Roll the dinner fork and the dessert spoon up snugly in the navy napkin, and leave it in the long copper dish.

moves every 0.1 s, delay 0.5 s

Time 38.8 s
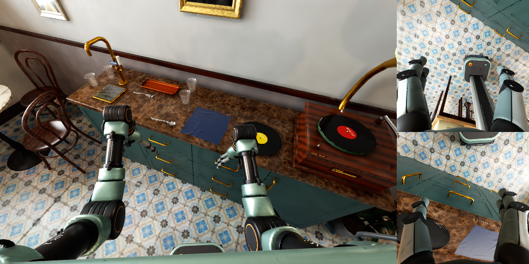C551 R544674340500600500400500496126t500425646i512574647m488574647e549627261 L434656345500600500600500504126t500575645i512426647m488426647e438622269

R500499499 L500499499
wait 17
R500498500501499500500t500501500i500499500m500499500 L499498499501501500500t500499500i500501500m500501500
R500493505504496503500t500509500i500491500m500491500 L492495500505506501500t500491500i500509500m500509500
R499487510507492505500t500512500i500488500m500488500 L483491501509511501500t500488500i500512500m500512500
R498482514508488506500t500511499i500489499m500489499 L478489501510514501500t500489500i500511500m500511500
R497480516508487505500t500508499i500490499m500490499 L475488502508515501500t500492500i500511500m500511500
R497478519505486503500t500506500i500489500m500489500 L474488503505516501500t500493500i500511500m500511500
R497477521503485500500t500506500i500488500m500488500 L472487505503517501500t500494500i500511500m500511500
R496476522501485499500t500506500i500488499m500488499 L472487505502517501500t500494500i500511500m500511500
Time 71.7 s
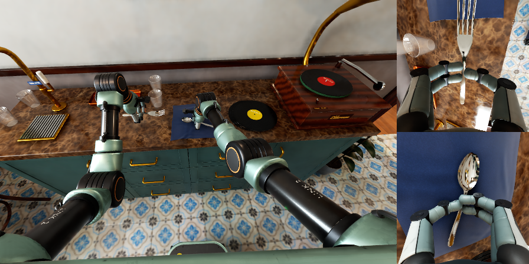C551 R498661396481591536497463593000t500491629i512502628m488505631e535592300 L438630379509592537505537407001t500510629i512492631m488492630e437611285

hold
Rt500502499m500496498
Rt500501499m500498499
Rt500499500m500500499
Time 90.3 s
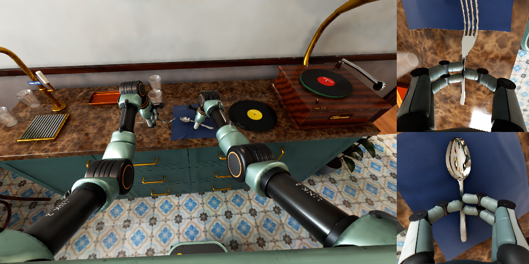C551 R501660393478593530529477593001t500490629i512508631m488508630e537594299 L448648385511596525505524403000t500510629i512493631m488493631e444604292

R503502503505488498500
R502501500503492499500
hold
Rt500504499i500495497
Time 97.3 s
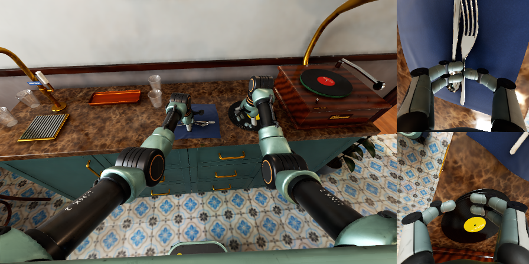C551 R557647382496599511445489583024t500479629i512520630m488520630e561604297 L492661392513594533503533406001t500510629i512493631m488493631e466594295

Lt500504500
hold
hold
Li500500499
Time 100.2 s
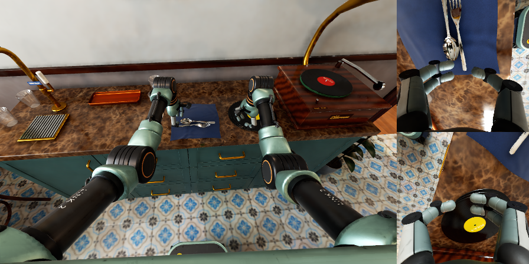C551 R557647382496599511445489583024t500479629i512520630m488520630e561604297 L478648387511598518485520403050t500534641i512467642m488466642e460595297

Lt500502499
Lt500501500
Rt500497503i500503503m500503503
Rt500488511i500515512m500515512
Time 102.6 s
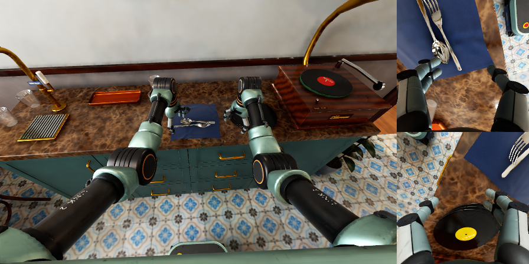C551 R546648380496600507436492576083t500446646i512547647m488546647e555604297 L476649382510599512463515408085t500555646i512453647m488453647e460596296

R480500496499494500500t500511500i500495500m500495500 L498500492499509502500t500489500i500506500m500506500
R482500496500495500500t500512500i500496500m500497500 L498499492499508502500t500488500i500504500m500504500
R483501496500495500500i500499500m500499500 L498500492498509502500t500488500m500502500
R485501496499495499500t500503499i500496499m500496499 L498500492498509502500t500497499i500504499m500504499
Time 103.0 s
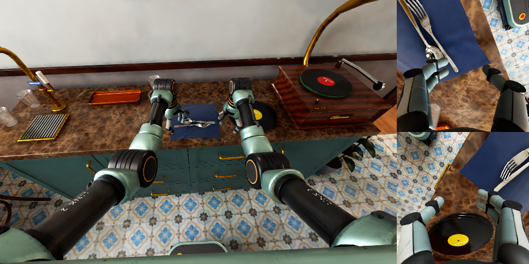C551 R538649379496600505430494571059t500456646i512532647m488532647e550603297 L476649380508599509451512414061t500545646i512467647m488467647e460597295

R486500496499496499500t500504500i500499500m500499500 L498500493499508502500t500494498i500506498m500507498
R488500496499497500500t500503499i500498499m500498499 L499500493499509502500t500497500i500499500m500501500
R490500497500497500500t500507498i500496499m500497499 L499500492498509502500m500498500
R493499498t500501500i500499500m500499500 L499500493499506502500i500497501m500497501
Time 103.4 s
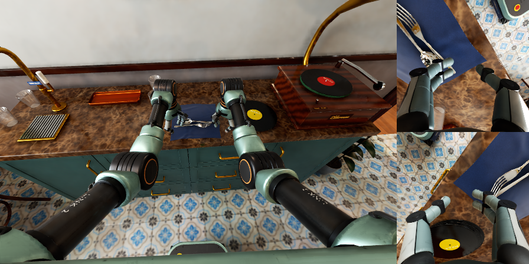C551 R529650377496600504424495565037t500470646i512525647m488525647e544602297 L475650376506600506439508421037t500530646i512476647m488475647e461598294

R497499498500499500500t500503500i500498500m500498500 L500500496500503501500
Rt500499501i500503501m500502501
L500498499
hold
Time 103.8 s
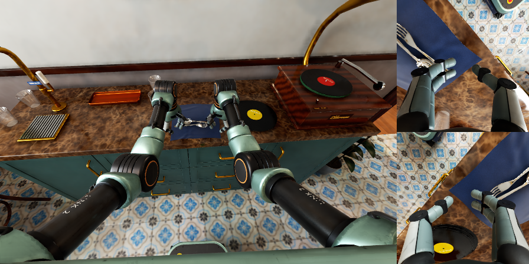C551 R524650376497600502421496561032t500474645i512523646m488523646e541601297 L475650374504600503430505429030t500525645i512478646m488479646e462599293

hold
hold
L500499499
hold
hold
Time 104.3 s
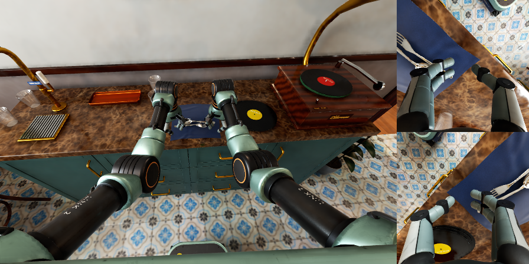C551 R523650376497600502420496560031t500475645i512523647m488523646e540600297 L474650373503600503427504432032t500525646i512476647m488476647e462600293

R500501499 L500500499
R500510499 L499509498
R501518499 L498518496
R501520499 L498521496
R500516499 L499517498
R500511499 L499512498
R500508498 L500508498
R500504498 L500504498
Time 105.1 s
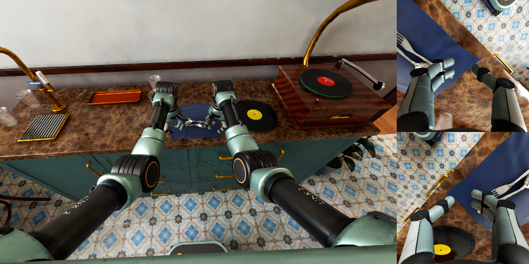C551 R523652376497600502420496560031t500475645i512524647m488524647e540600297 L474652374503600503427504432032t500525646i512476647m488476647e462600293

hold
hold
Lt500501500
Rt500503501i500496500m500496500 Lt500496500i500504500m500504500
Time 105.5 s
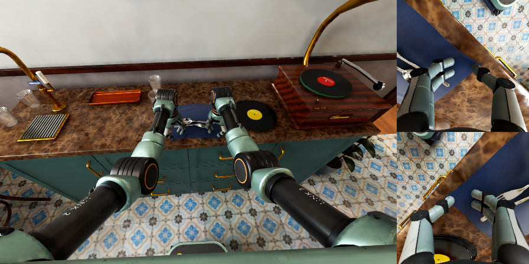C551 R523660376497600502420497560031t500475645i512524647m488524647e541600297 L474660373503600502427504432032t500525646i512476647m488476647e461601292

R499501499t500504500i500495500m500495500 L501501499t500495500i500505500m500505500
R498501500t500504500i500495500m500495500 L502501500i500505500m500505500
Rt500505500i500495500m500495500 Lt500495500i500505500m500505500
R498501500i500495500m500495500 L502501500t500496500i500505500m500505500
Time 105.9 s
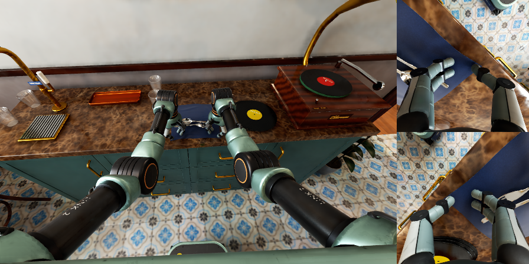C551 R523661377497600502420496560031t500476645i512524647m488524647e541600297 L474660373502600503427504432031t500524645i512476647m488476647e461601293

R498501500t500504500i500495500m500495500 L502500500t500496500i500505500m500505500
R498501500t500504500i500495500m500495500 L502500500t500496501i500505500m500505500
R498500500t500504501i500495500m500495500 L502500500t500496501i500505500m500505500
R498500499t500503501i500495500m500495500 L502500500t500496501i500505500m500505500
R498500499t500504501i500495500m500495500 L502500500t500495500i500505500m500505500
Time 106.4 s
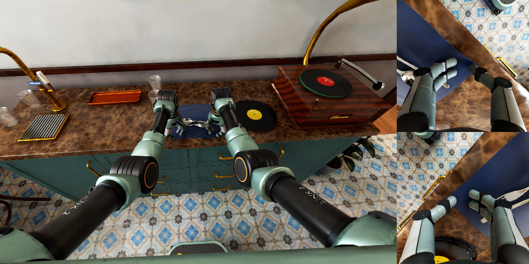C551 R523661377497600502420497560021t500480645i512518647m488519647e541600298 L474660374502600503427504432020t500519645i512481647m488482647e461600293

R498501499t500505500i500495500m500495500 L502500500t500495500i500505500m500506500
R498501500t500505500i500494500m500495500 L502500500t500495500i500506500m500506500
R498500500t500505500i500494500m500495500 L502500500t500495500i500506500m500506500
Rt500504501i500494500m500494500 Lt500495500i500506499m500506499
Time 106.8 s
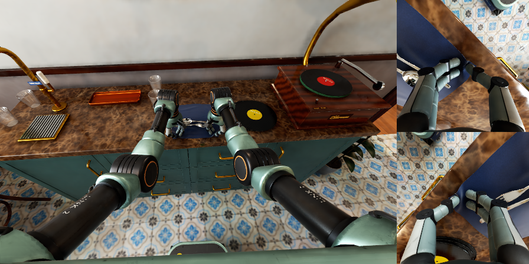C551 R522661378497600502420497560009t500486645i512512647m488512647e541599298 L475660374503600503427504432008t500513645i512488647m488488647e461599294

Rt500505500i500495499m500494499 Lt500495500i500506499m500505499
Rt500504498i500495498m500496498 Lt500492496i500508496m500508496
Rt500513493i500488494m500489494 Lt500483491i500515493m500514493
Rt500521488i500482491m500483491 Lt500477486i500520489m500520490
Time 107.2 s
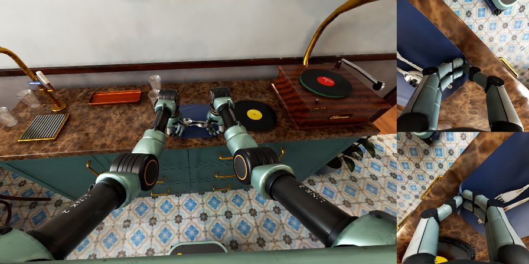C551 R521661378497600502420496560000t500491645i512507647m488507647e541598299 L475660375503600503427504432000t500507645i512493647m488493647e461599294

Rt500523487i500480490m500481491 Li500520490
Lm500515492
Lt500484490m500512493
hold
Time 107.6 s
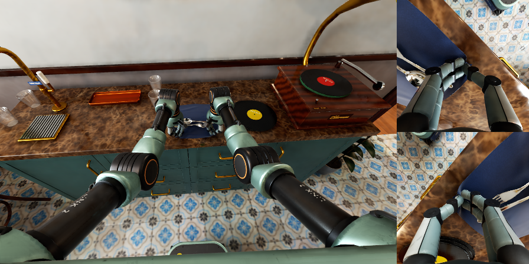C551 R521660378497600502420496560000t500493647i512505648m488505648e541598299 L476660375503600503427504432000t500506647i512494648m488496648e461598294

Li500510494
hold
hold
R499495500500500501500 L500494501501500499500
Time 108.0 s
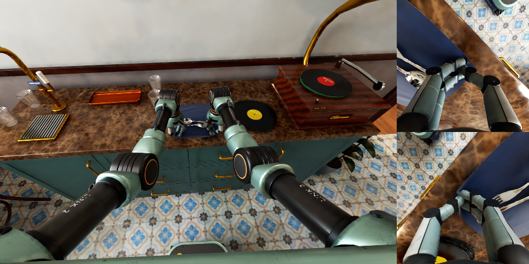C551 R521660378497600502420496560000t500494646i512503647m488502647e541598299 L476660375503600503427504432000t500500643i512497647m488502645e461598294

R499490502501500503500 L500488504501499497500
R498483506502503505500 L500483507502495496500
R498482507502507506500 L500481509503490495500
R498483508503513506500 L501484508504486494500
R499489507502516505500 L501489507503483495500
R499492506501518504500 L500493506502482496500t500507503i500492503m500494502
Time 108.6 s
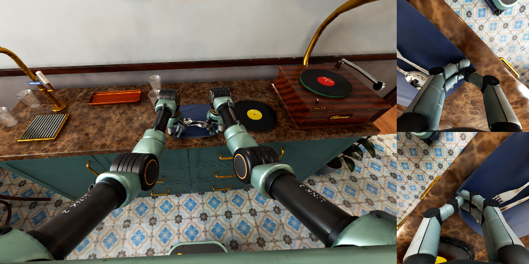C551 R521659379496600502420495560000t500494646i512503647m488502647e541597299 L476659375504600503427505432000t500499643i512504644m488502645e461598294

R499495506501519504500 L500494507502482496500
R499495506501519504500 L500495506502481496500
R499496505501518504500 L499496505501481496500t500505502
R500496505501518505500 L499497505501482496500i500494502
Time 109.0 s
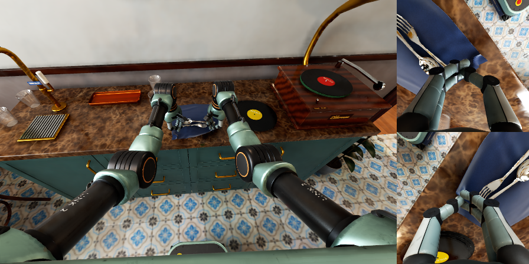C551 R520653382489599507430487570000t500494646i512503647m488502647e542597300 L476653379510599508440513421000t500499643i512504644m488502645e460598295

R499497505501518505500 L499496506502482495500t500506502i500493502m500496501
R499497506501518505500 L500497506502482495500
R499498505501519505500 L500498505501481495500
R500498505501519505500 L500498505501482495500t500506502
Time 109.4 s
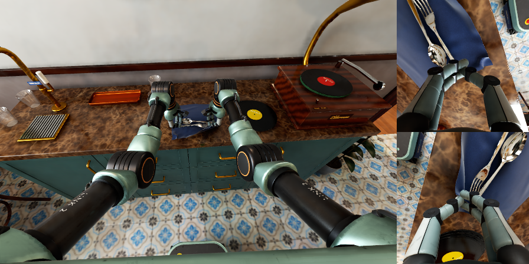C551 R519651385486598511449483584000t500494646i512503647m488502647e543597300 L476651382513598513461517410000t500500643i512502645m488499645e459598295

R499499505501518505500 L500498505502482495500
R499499505501518505500 L500499505502482495500t500506502
R499499504501518505500 L500500504501482495500t500506501
R499499504501518506500 L500500504501482494500i500493503m500496502
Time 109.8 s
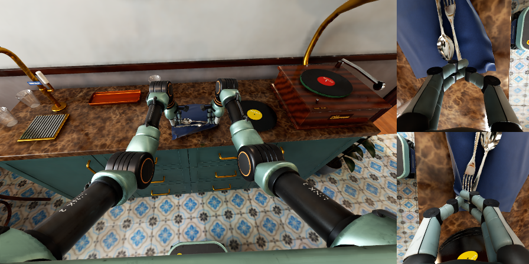C551 R519650388482597516474480594000t500494646i512502647m488502647e544597300 L476650385515597519488521403000t500500643i512502644m488499645e458598295

R499500504501518506500 L500501505501482494500t500506501
R499501505501517506500 L500501505502482494500i500492503m500495502
R499502506501518507500m500484491 L500501506502482494500t500506501
R499503507502518507500 L500503507503483493500t500506502i500491504
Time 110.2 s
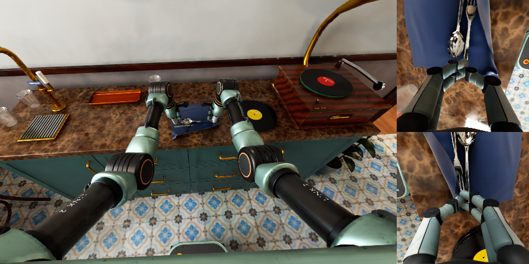C551 R519650392481595523506478597000t500494646i512502647m488501647e544598299 L476650389516595526519523404000t500500642i512502644m488499645e458599294

R499505509503517507500 L500504509505484493500t500507502i500490504m500494503
R499507510505513507500 L500507510506486494500m500493503
R500507510506510506500 L499507510506490495500
R500504506 L499504506504494497500
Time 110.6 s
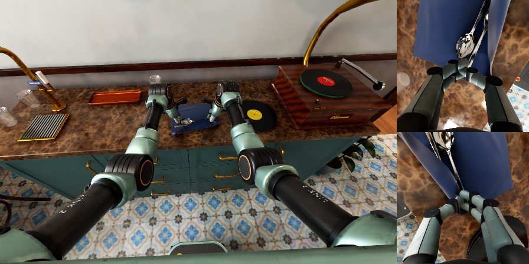C551 R518651394479594528529478593000t500494646i512502647m488501647e544599298 L476651391517594531542521412000t500501641i512502643m488499645e458600293

R500500502502502501500 Lm500493503
L500499499
hold
hold
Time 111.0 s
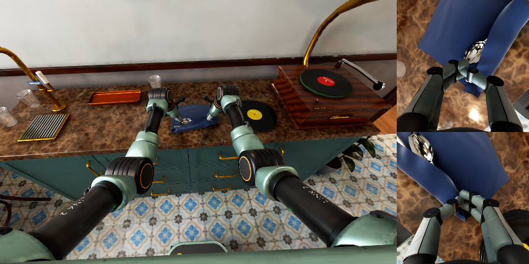C551 R517653399477590537553479582000t500494646i512502647m488501647e545600298 L476653396518590540564521426000t500502640i512503643m488500645e458602292

Lt500506502
Lm500499500
Lm500501499
Lm500502499
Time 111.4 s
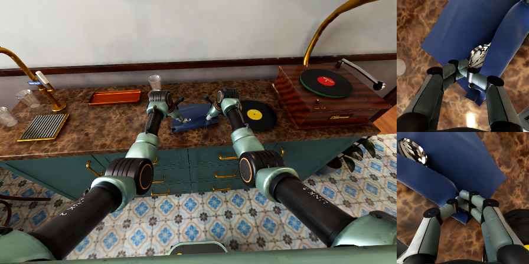C551 R517654401477588542558478579000t500494646i512502647m488501647e545601297 L476654398518588544568521430000t500502640i512503643m488497645e457602292

Lm500502499
hold
Lm500502499
Lm500502500
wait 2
Lm500502499
hold
Lm500502499
hold
L498495496500510505500t500508503i500487505m500499500
L495489493500526512500t500518504i500478506m500490501
L492486491501536515500t500527504i500474505m500485500
L492487489502540516500t500527503i500470504m500481500
L492492488502541515500t500514501m500487500
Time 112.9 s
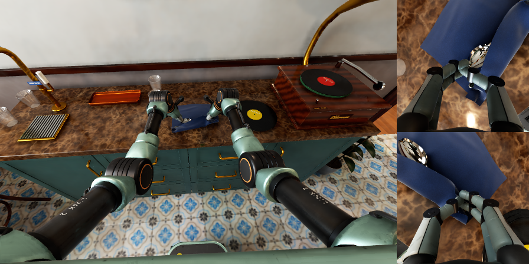C551 R517654401477588542558478579000t500494646i512502647m488501647e545601297 L476654398518588544568522430000t500502640i512503643m488495647e457602292

L494495488502542514500t500504500i500492500
L494498488502542512500
L494499489503542511500t500498501i500501500
L494499489503542511500t500498501i500502499
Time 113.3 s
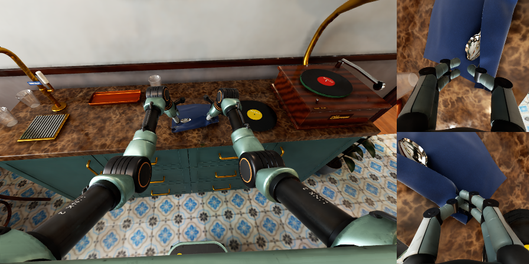C551 R517654401477588542558478579000t500494646i512502647m488501647e545601297 L474651395519591538533531411021t500522644i512483648m488485647e456601293

L495500489503542511500t500498501
L496501488503542511500
L496501488502542511500t500499500
L495501488502542511500t500499500i500501500
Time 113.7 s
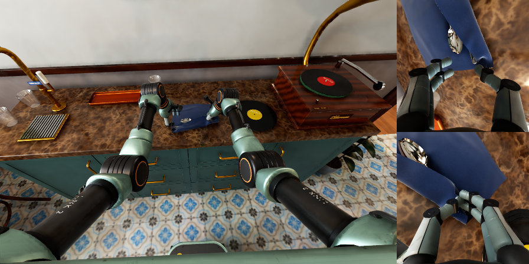C551 R517654401477588542558478579000t500494646i512502647m488501647e545601297 L471649390521593529470535411040t500530644i512471648m488475647e454601293

L495500488503541511500t500499500
L496500490502531508500
L499500495501515504500t500499500
L500499498500504501500
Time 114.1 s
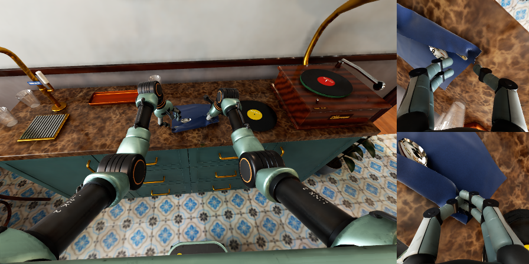C551 R517654401477588542558478579000t500494646i512502647m488501647e545601297 L469650386521596520420529448037t500528645i512473647m488475647e452601294

hold
hold
hold
L501509500500500498500
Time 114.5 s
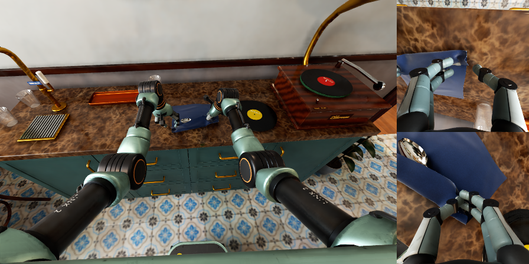C551 R517654401477588542558478579000t500494646i512502647m488501647e545601297 L467651382517598513402518494036t500527645i512474647m488475647e453600294

L502518501501500496500
L502518500501500496500
L501513499
L501506499500500499500
hold
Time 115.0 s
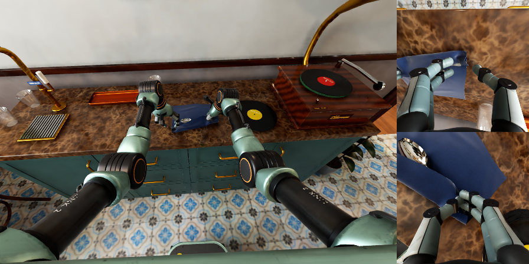C551 R517654401477588542558478579000t500494646i512502647m488501647e545601297 L467651382517598513402517495035t500527645i512474647m488475647e453600295

hold
hold
hold
hold
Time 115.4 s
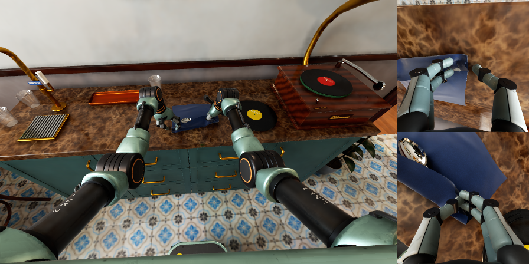C551 R517654401477588542558478579000t500494646i512502647m488501647e545601297 L468658383521597513402522496035t500527645i512474647m488475647e451600295

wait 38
L501500498t500499500i500503499m500503499
L502500498t500496500i500506499m500506499
L503500497i500506500m500506500
L503500498t500496500i500505500
L503499498t500496500i500505500m500504500
L504499499t500496500i500505500m500505500
L504499498t500496500i500505500m500505500
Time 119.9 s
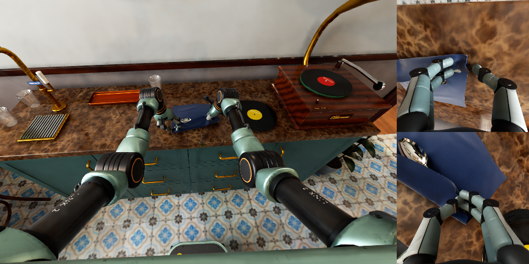C551 R517654401477588542558478579000t500494646i512502647m488501647e545601297 L468659383521597513403522496034t500526645i512475647m488475647e451600295

L504499498t500496500i500505500m500505500
L504498498500500501500t500496500i500505500m500505500
L504498499500500502500t500496500i500505500m500505500
L504498499500500502500t500496500i500505500m500505500
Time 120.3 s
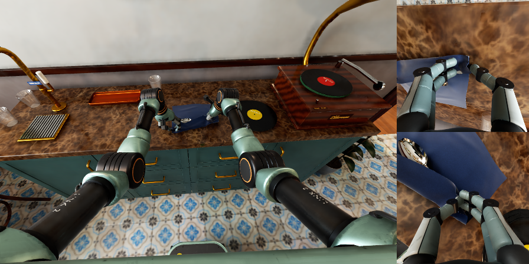C551 R517654401477588542558478579000t500494646i512502647m488501647e545601297 L470659383521597513403522496022t500521645i512482647m488482647e452600295

L504498499500500502500t500496500i500505500m500505500
L504498498500500502500t500496501i500505500m500505500
L504498498500500502500t500496501i500505500m500506500
Lt500495500i500505500m500506500
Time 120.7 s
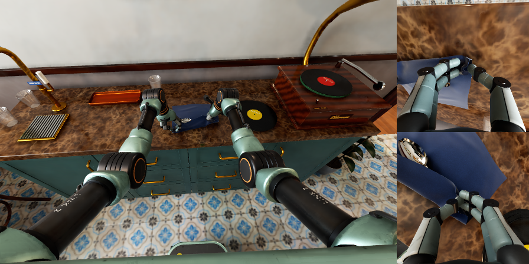C551 R517654401477588542558478579000t500494646i512502647m488501647e545601297 L471659383521597513402522496012t500517645i512487647m488487647e453599295

Lt500494500i500506500m500506500
Lt500494500
Lt500493499
Lt500493497i500506497m500506497
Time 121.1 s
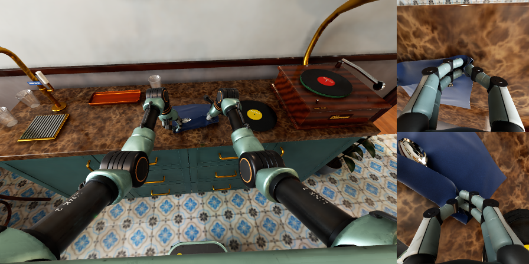C551 R517654401477588542558478579000t500494646i512502647m488501647e545601297 L473659383518598513402519496002t500512645i512493647m488493647e455598295

Lt500485492i500513494m500512494
Lt500478487i500518490m500518490
Lt500476486i500520489m500519489
hold
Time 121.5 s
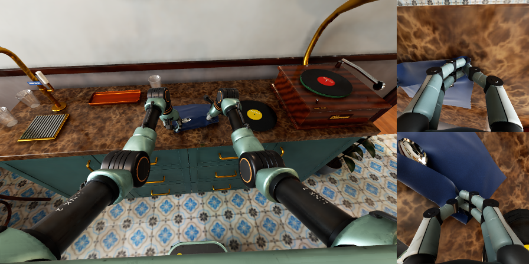C551 R517654401477588542558478579000t500494646i512502647m488501647e545601297 L473659383517598513402518496000t500508647i512497648m488497648e455598295

Lm500518490
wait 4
L500494500501500500500
L500489502503500500500
L499485506505500501500
L499485510507500501500
L498488515510500501500
L498494518512500501500
L498499520513500501500
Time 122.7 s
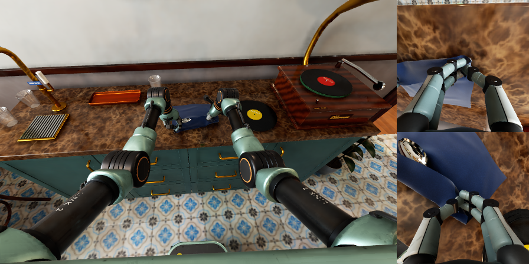C551 R517654401477588542558478579000t500494646i512502647m488501647e545601297 L473658383517598514402518496000t500506646i512498647m488498647e455598295

L498503519512500500500
L497505516511500500500
L498504513509500501500
L499502506
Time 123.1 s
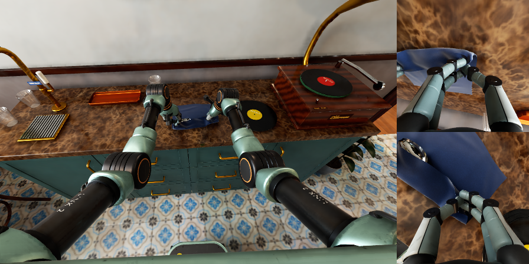C551 R517654401477588542558478579000t500494646i512502647m488501647e545601297 L472653390515595527401517498000t500506646i512498647m488498647e456599294

L500499501502500500500t500478487
hold
hold
hold
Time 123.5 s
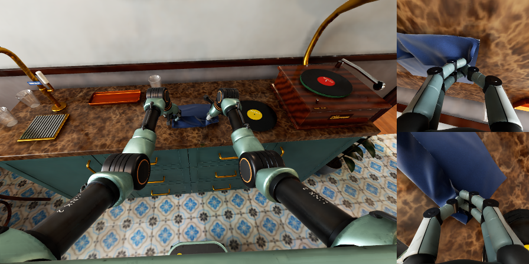C551 R517654401477588542558478579000t500494646i512502647m488501647e545601297 L472654398515590540401516500000t500506646i512498647m488498647e455600294

hold
hold
hold
hold
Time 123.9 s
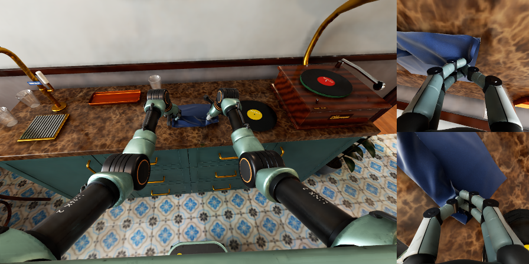C551 R517654401477588542558478579000t500494646i512502647m488501647e545601297 L471655399515589543401516501000t500506646i512498647m488498647e455600294

hold
hold
R502500499 L498500499
R503500499 L496501500
R504500499 L495501500
R504500499 L496500499
R503500499 L497500499
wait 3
Li500518490
